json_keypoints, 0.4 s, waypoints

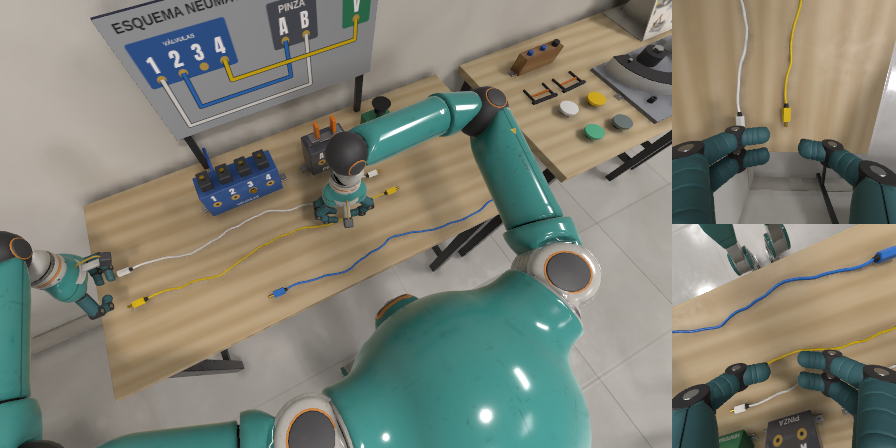R 409 -20 122, 0 0 -100, 37 93 0, 25, tips 0 -22 130, 12 21 130, -12 21 130. L 507 499 121, 1 -1 -100, -99 10 -1, 26, tips 0 22 129, 12 -21 130, -12 -21 130. Base. Camera 142 151 768, 36 -21 -91, -50 -87 0
{"right": {"points": [408.9, -20.1, 242.2, 400.7, -41.1, 122.1, 417.7, 1.1, 122.2], "thumb": [0.0, -21.8, 129.8], "index": [11.5, 20.7, 130.2], "middle": [-11.5, 20.7, 130.2]}, "left": {"points": [505.7, 499.9, 240.8, 483.8, 500.9, 120.6, 529.9, 496.1, 121.0], "thumb": [0.0, 22.1, 129.1], "index": [11.5, -21.2, 130.2], "middle": [-11.5, -21.2, 130.2]}, "base": [0.0, 0.0, 0.000]}

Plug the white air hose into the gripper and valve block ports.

{"right": {"points": [455.1, -87.1, 216.2, 439.2, -102.6, 96.1, 473.1, -71.8, 96.3], "thumb": [0.0, -22.0, 130.0], "index": [11.5, 21.0, 130.3], "middle": [-11.5, 21.0, 130.3]}, "left": {"points": [534.8, 505.6, 208.3, 513.0, 506.7, 88.1, 559.3, 502.0, 88.6], "thumb": [0.0, 22.2, 129.0], "index": [11.5, -21.5, 130.3], "middle": [-11.5, -21.5, 130.3]}}
